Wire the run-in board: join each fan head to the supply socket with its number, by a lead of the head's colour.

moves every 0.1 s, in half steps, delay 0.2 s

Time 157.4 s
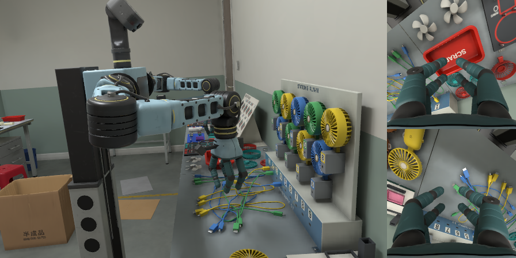C512 R521575441500600500452500588025t519479631i519521631m481521631r481479631e462517393 L521574600500600500548500588015t518515631i519485631m481484631r481516631e458516645

hold
L496502492500486500500t500504500i500496500m500497500r500503500
L494504484500468500500
L492512470500436500500m500497500r500503500
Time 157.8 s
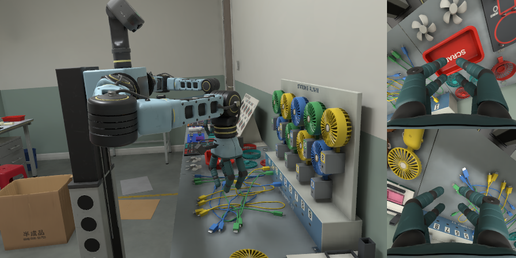C512 R521574442500600500452500588025t519479631i519521631m481521631r481479631e462517393 L521574601500600500548500588015t518515631i519485631m481484631r481516631e458516645

L490516458500408500500
L488522446500386500500
L485524438500370500500
L485524434500362500500
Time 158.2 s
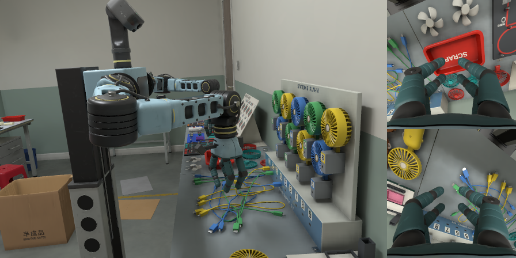C512 R521574442500600500452500588025t519479631i519521631m481521631r481479631e462517393 L520576597500600500523500597022t518519631i519481631m481481631r481519631e459518644

L485524434500358500500
L485526434500358498500
L485526434500358498500
L485526434498358498500e536540476
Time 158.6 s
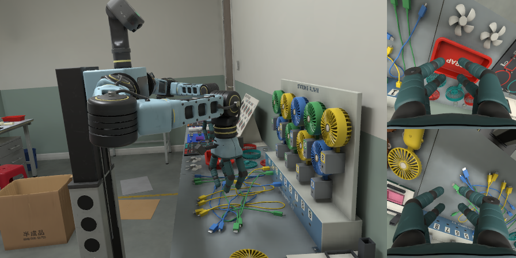C512 R521574442500600500452500588025t519479631i519521631m481521631r481479631e462517393 L518580588500600500455500589022t518519631i519481631m481481631r481519631e465523642

L483526434498358498500e536540474
L483526434498358500500
L483526434498356500500
L485526434498356500500
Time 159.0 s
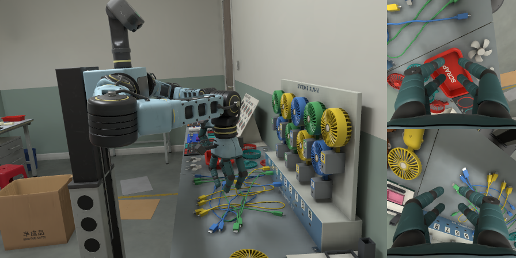C512 R521574442500600500452500588025t519479631i519521631m481521631r481479631e462517393 L516584577500600501406500534022t518519631i519481631m481481631r481519631e470530638

L485526434500356498500
L485524434500358500500
L485524434500358500500
L485526434498358500500
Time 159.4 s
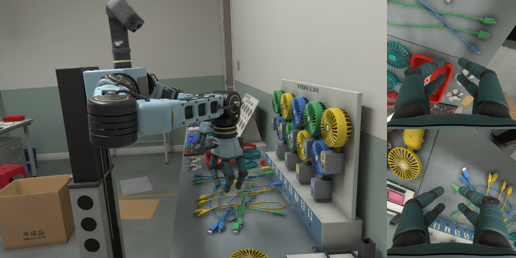C512 R521574442500600500452500588025t519479631i519521631m481521631r481479631e462517393 L514588567500600500409500459022t518519631i519481631m481481631r481519631e476538633

L483528436498360498500e514556448
L479532442500374498500
L474536450500392498500
L468544464500424500500
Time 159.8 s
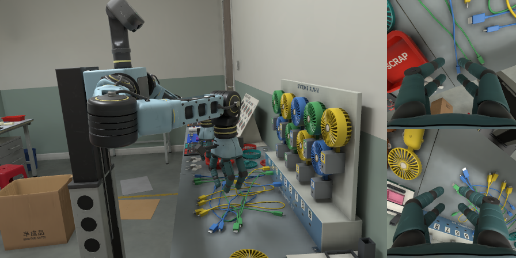C512 R521574442500600500452500588025t519479631i519521631m481521631r481479631e462517393 L513592557500600500462500408023t518519631i519481631m481481631r481519631e479547625

L464548476498452500500
L468544486
L474534494
L482522498500496498500
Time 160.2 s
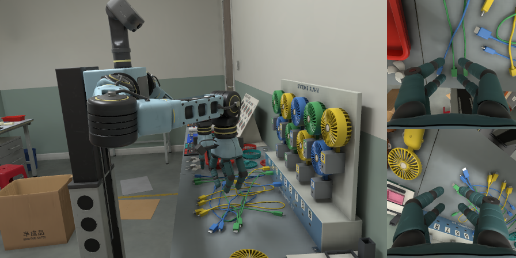C512 R521575441500600500452500588025t519479631i519521631m481521631r481479631e462517393 L509599550500600500509500400023t518519631i519481631m481481631r481519631e478554619

L490512500
hold
hold
hold
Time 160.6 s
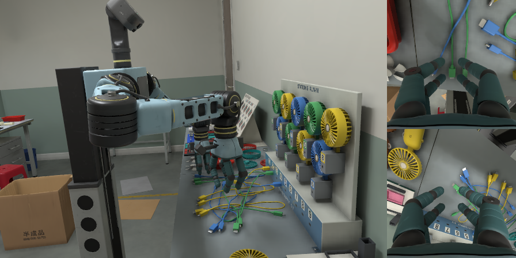C512 R521574441500600500452500588025t519479631i519521631m481521631r481479631e462517393 L505603549500600500514500401023t518519631i519481631m481481631r481519631e476556619

hold
L496514500
L494530498500500498500
L494542498
L494544500t500495500i500504500m500505500r500495500
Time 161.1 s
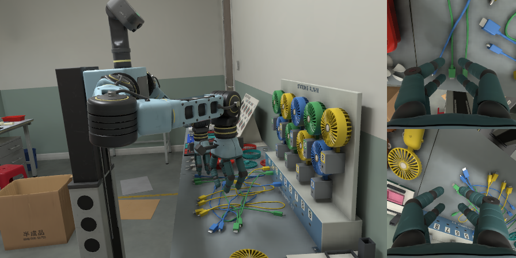C512 R521574441500600500452500588025t519479631i519521631m481521631r481479631e462517393 L505604549500600500514500401023t518519631i519481631m481481631r481519631e475556619

L496534502
L496522502t500495500i500504500m500505500r500495500
L498512500t500495500i500504500m500505500r500495500
Lt500495500i500504500m500501500r500500499
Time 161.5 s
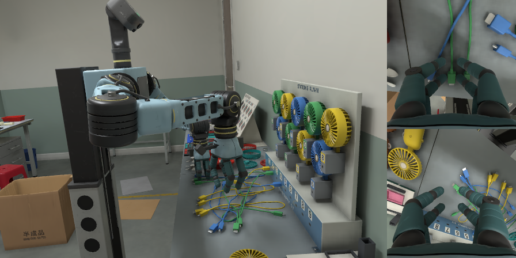C512 R521574441500600500452500588025t519479631i519521631m481521631r481479631e462517393 L505610549501600500514500401017t518516631i519483631m481484631r481516631e474558619

Lt500495500i500504501r500500499
L500504500t500495500i500504501
Lt500495500i500505500
Lt500495500i500506500r500501500
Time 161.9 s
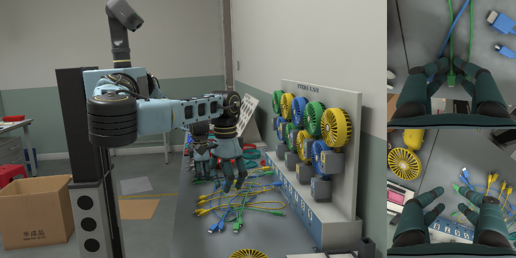C512 R521574441500600500452500588025t519479631i519521631m481521631r481479631e462517393 L504611549501600500514500401007t518510631i519487631m481485631r481516631e473558618

Lt500494500i500506500
Lt500494500i500506500
Lt500494499i500507499
Lt500496498i500505498m500503499r500499500
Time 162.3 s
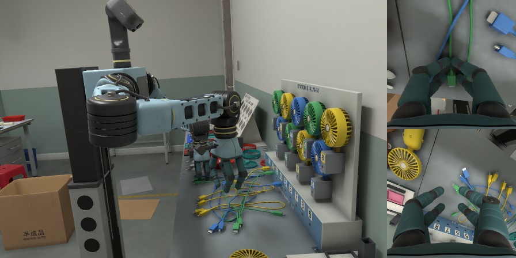C512 R521574441500600500452500588025t519479631i519521631m481521631r481479631e462517393 L505611548501600500514500401000t518506632i519490632m481485631r481517631e474558618

Lt500483490i500525486m500523490r500478491
Lt500471480i500541469m500539474r500462476
Lt500465472i500548454m500546461r500454463
hold
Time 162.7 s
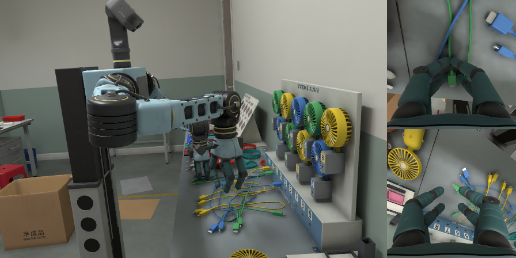C512 R521575441500600500452500588025t519479631i519521631m481521631r481479631e462517393 L505611548502600501514500401000t518505632i519490632m481487631r481516631e474558618

L498500500i500546457
L498492500
L502478500
L510456502500502500500e518486502
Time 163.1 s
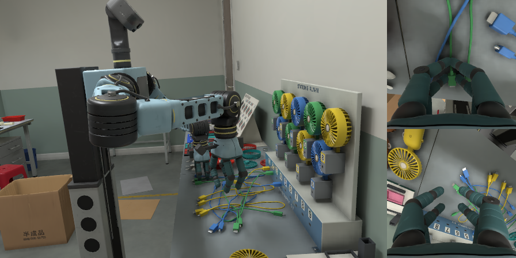C512 R521574442500600500452500588025t519479631i519521631m481521631r481479631e462517393 L505612548501600500514500401000t518502631i519493631m481488631r481514630e474558618

L520436504500512500500e528478504
L530424506500530500500
L540424508500558500500
L546434510500590500500t500468474
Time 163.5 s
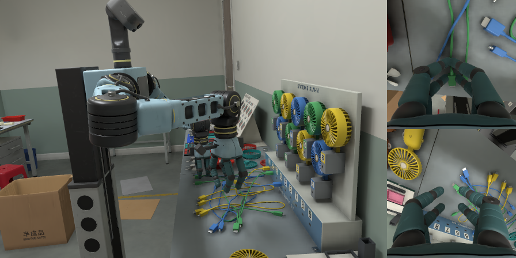C512 R521574441500600500452500588025t519479631i519521631m481521631r481479631e462517393 L506607549501600500513500401000t518502631i519493631m481488631r481514630e475557619

L548446510500618502500
L550456510500636502500
L550462510500644502500
L550464510500648502500
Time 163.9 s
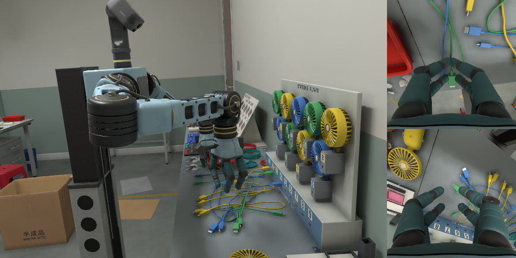C512 R521574441500600500452500588025t519479631i519521631m481521631r481479631e462517393 L513596550501600500473500404000t518502631i519493631m481488631r481514630e482551619

L550466508500650500500
L552472504500650500500e538458494
L556480496500650500500
L562490487500650500500
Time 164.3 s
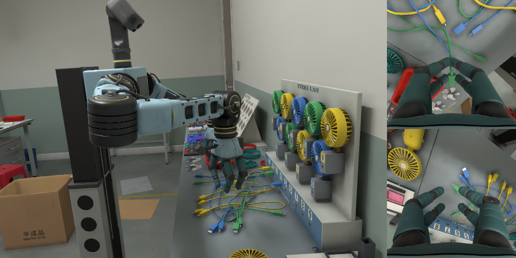C512 R521574442500600500452500588025t519479631i519521631m481521631r481479631e462517393 L521590551499600500413499450000t518502631i519493631m481488631r481514630e488545619

L564500479500650500500
L568506475500650500500
L568510467500648500500
L566514455500644500500
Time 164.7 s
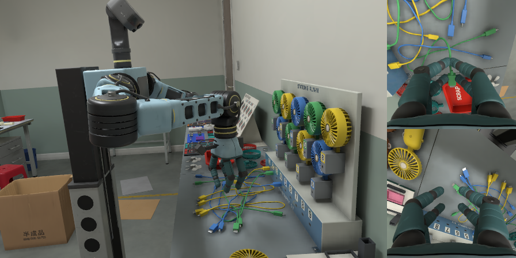C512 R521574442500600500452500588025t519479631i519521631m481521631r481479631e462517393 L530588550499600500404499528000t518502631i519493631m481488631r481514630e494540616

L561518433500634500500
L555522404500622498500
L551528384500604498500
L551536382500582498500
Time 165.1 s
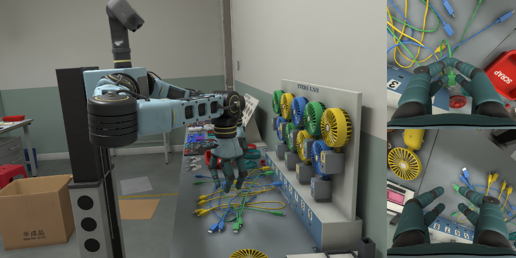C512 R521574442500600500452500588025t519479631i519521631m481521631r481479631e462517393 L541590543498600501450498587000t518502630i519493631m481488631r481514630e501537607

L553540400500560498500
L555546434500538498500
L554542464
L546538486498510496500
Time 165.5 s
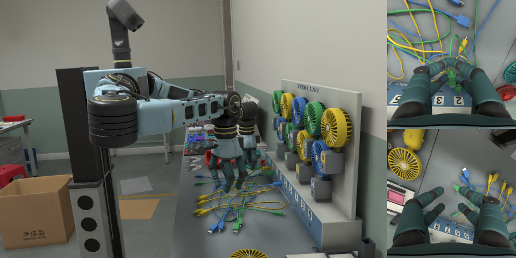C512 R521575441500600500452500588025t519479631i519521631m481521631r481479631e462517393 L550596526499600502497498600000t518502630i519493631m481488631r481514630e508537589

L532526496
L518516500
L508508500
hold
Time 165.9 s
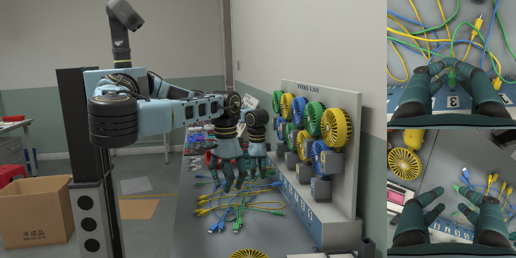C512 R521575441500600500452500588025t519479631i519521631m481521631r481479631e462517393 L558602521499600502507498600000t518502630i519493631m481488631r481514630e509537579

hold
hold
hold
hold
hold
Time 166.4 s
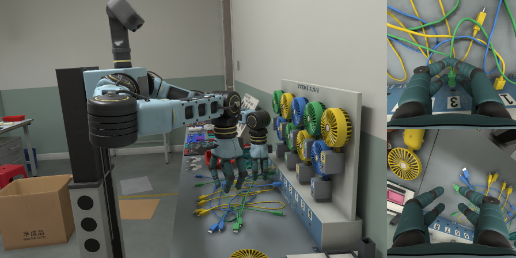C512 R521575441500600500452500588025t519479631i519521631m481521631r481479631e462517393 L559603521500600502507498600000t518502630i519493631m481488631r481514630e509537578

L498498504
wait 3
L506500502500498500500
L512502502
L518502502
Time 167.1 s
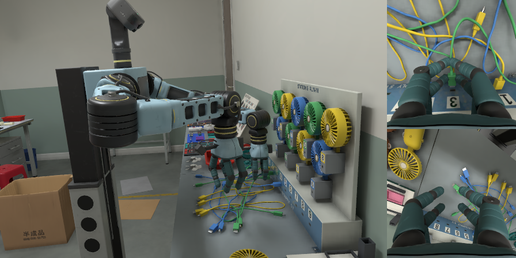C512 R521575441500600500452500588025t519479631i519521631m481521631r481479631e462517393 L559603521500600502507498600000t518502630i519493631m481488631r481514630e509537578

L520504502500498500500
L518506502
L518506502
L516504502
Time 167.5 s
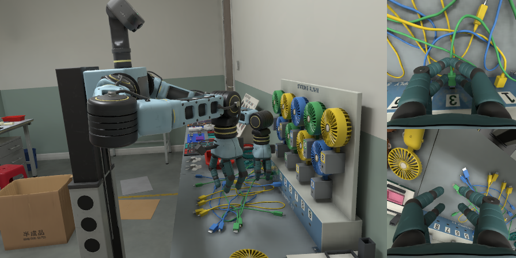C512 R521575441500600500452500588025t519479631i519521631m481521631r481479631e462517393 L562603521500600502506498600000t518502630i519493631m481488631r481514630e509537575

L516502502
L518502502
L520502502
L518502504
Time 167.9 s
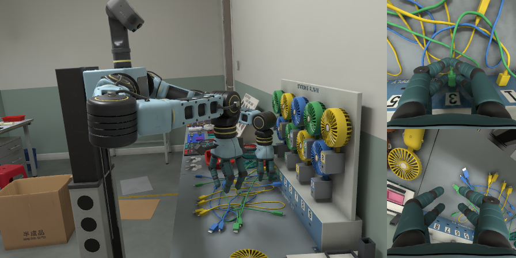C512 R520574441500600500452500588025t519479631i519521631m481521631r481479631e462517393 L564604521500600502506498600000t519502630i519493631m481488631r481514630e509536572

hold
hold
hold
hold
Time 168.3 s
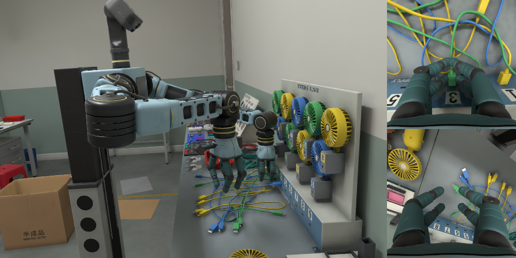C512 R520574441500600500452500588025t519479631i519521631m481521631r481479631e462517393 L565604521500600502505498600000t519502630i519493631m481488631r481514630e509536569

hold
hold
L500498504
L494498504
L492498504
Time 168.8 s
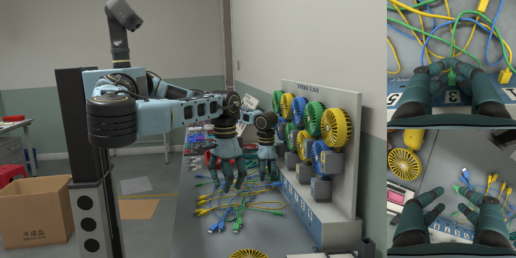C512 R520574441500600500452500588025t519479631i519521631m481521631r481479631e462517393 L566604521500600502506498600000t519502630i519493631m481488631r481514630e509536569

hold
hold
hold
hold
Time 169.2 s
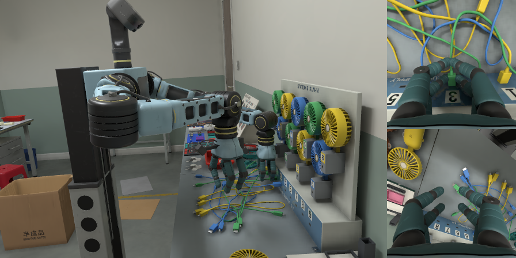C512 R521575441500600500452500588025t519479631i519521631m481521631r481479631e462517393 L566604521500600502506498600000t518502630i519493631m481488631r481514630e509536571

hold
R498502508500514500500t500502500i500497500m500497500r500503500 L496498502t500472478i500542462m500542466r500459468
R500508512500534500500t500508497i500488496m500488496r500512496 L500498502t500489491i500525483m500526485r500474486
R504518522500564500500t500503499i500495499m500496499r500505499 Lt500510499i500498497m500501498r500497498
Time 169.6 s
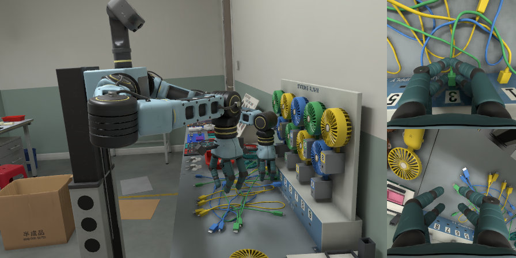C512 R521575441500600500453500588025t519479631i519521631m481520631r481479631e462517393 L566604521500600502506498600000t518502630i519493631m481488631r481514630e509536571

R508528530500592500500t500509498i500487496m500487496r500513496 Lt500518501i500486500m500492500r500506501
R512536540500616500500t500497502i500505502m500505502r500495502 Lt500518501i500483501m500491500r500507501
R514540544500632500500 Lt500512502m500492501r500507501
R516542546500640498500 Lt500504501i500494501m500496501r500504501
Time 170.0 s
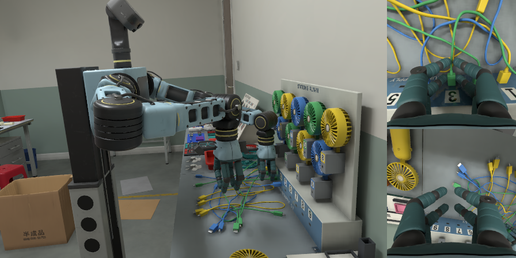C512 R522578444500600500485500599008t519486629i519511628m481511628r481489628e464519394 L566604521500600502505498600010t518514630i519488630m481484631r481517630e509536570

R514542546500642498500 L498498502i500499500m500499500r500501500
R514542548500644498500 L496494502t500499500i500501500m500501500
R514542548500644498500e540532526 L492488502
R514542548500644498500 L482478502e504492522
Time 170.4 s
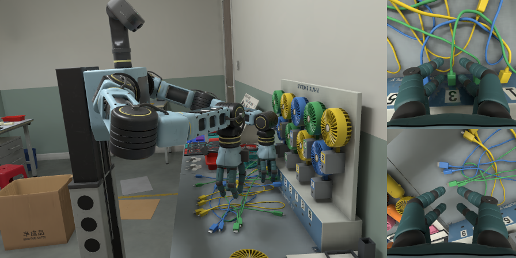C512 R524584451500600500555500583020t519482631i519518631m481518631r481481631e470524396 L566604521500600502505498600027t518521632i519478631m481478631r481521631e509536570

R514544546500640500500 L470466504e506490538
R510546536500628500500 L452450510498502500500
R506550524500610500500 L434432517498504502500
R500552504500580498500 L418414529498508502500
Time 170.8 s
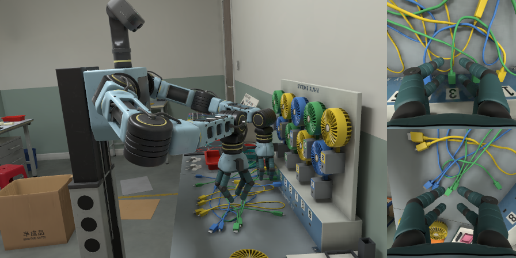C512 R527591458500600500597500522021t519481631i519519631m481518631r481481631e476529401 L564601521501600502505498600026t518521631i519479631m481479631r481521631e509535573

R496554488500550498500 L406398539498512502500
R494546482500526498500 L402392555498516502500
R494536480 L405398571500518502500
R494522486 L415418599500520502500
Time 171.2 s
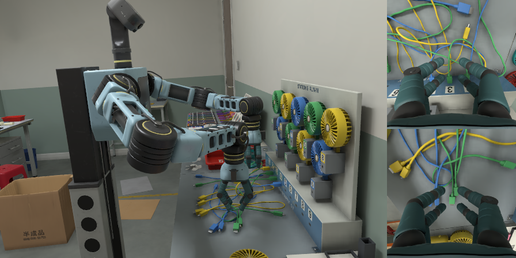C512 R528600459500600500598500480021t519481631i519519631m481518631r481481631e477534403 L552588525501600500510500600026t518521631i519479631m481479631r481521631e509533587

L427444623500522502500
R498504498 L437468647500524502500e435478635
L445484660502524502500
L449494668502524502500
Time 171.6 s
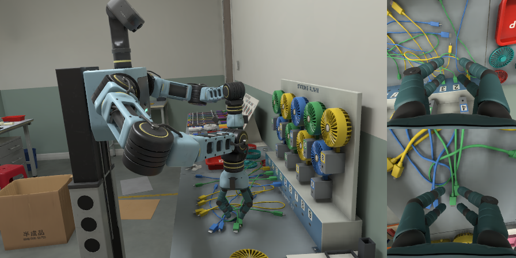C512 R527604456500600500597500477021t519481631i519519631m481518631r481481631e475534402 L539576539501600499520500598026t518521631i519479631m481479631r481521631e505530605

L449498670502524504500
L451498670502524502500
L451498668502524502500
L453498662502524502500
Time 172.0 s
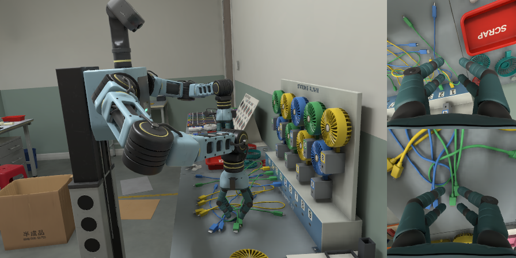C512 R527604457500600500597500477021t519481631i519519631m481518631r481481631e475534402 L531574565501600499533500594026t518521631i519479631m481479631r481521631e491527626

L457498650502522502500
L465498624502518502500
L475498592502512500500
L482500554
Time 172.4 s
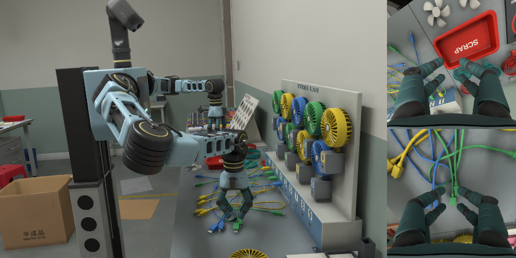C512 R527604457500600500597500477021t519481631i519519631m481518631r481481631e475534402 L524574589500600499544500590026t518521631i519479631m481479631r481521631e470520640

L490500526502504500500
hold
L498498504
hold
